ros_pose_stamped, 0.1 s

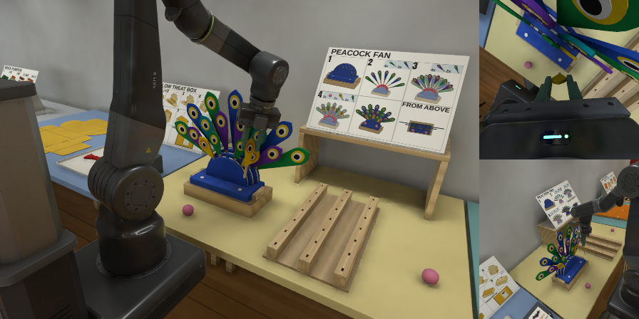R 428 -90 231, 4 23 -97, 64 -76 -15, 30. Base. Camera -319 -504 557, 79 47 -40, 53 -85 3
pose: {position: {x: 0.4283, y: -0.0898, z: 0.2312}, orientation: {x: -0.935, y: -0.335, z: -0.058, w: 0.102}}
gripper: {position: 0.0295}
base: {forward: 0.0000, left: 0.0000, turn_left: 0.000}

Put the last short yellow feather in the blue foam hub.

pose: {position: {x: 0.4351, y: -0.0461, z: 0.2571}, orientation: {x: -0.962, y: -0.254, z: -0.069, w: 0.079}}
gripper: {position: 0.0270}
